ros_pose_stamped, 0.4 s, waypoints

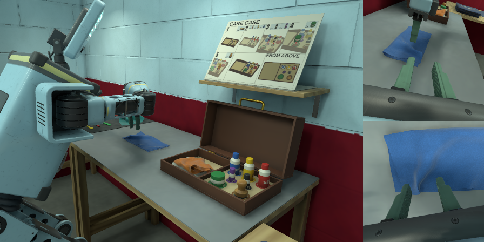R 535 94 76, 6 -2 -100, 14 -99 3, 43. L 478 281 123, 12 -95 -28, -99 -12 -1, 31. Base. Camera -246 -1086 477, 67 70 -25, 72 -69 3
right_pose: {position: {x: 0.5345, y: 0.0939, z: 0.0758}, orientation: {x: 0.997, y: 0.069, z: 0.028, w: 0.013}}
right_gripper: {position: 0.0432}
left_pose: {position: {x: 0.4776, y: 0.2808, z: 0.1228}, orientation: {x: 0.596, y: -0.533, z: 0.453, w: 0.394}}
left_gripper: {position: 0.0309}
base: {forward: 0.0000, left: 0.0000, turn_left: 0.000}

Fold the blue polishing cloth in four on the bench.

right_pose: {position: {x: 0.5443, y: 0.1176, z: 0.0706}, orientation: {x: 1.000, y: -0.012, z: 0.001, w: -0.002}}
